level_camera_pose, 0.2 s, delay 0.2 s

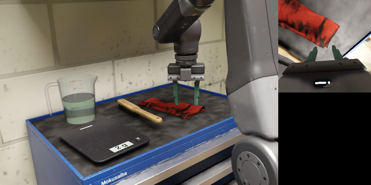R 135 287 843, 0 100 0, 98 0 -20, 51. Camera 343, -2 28 96, 100 6 0
R534572461500600500598500480051

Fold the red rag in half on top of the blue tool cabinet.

R534571461500600500598500480051
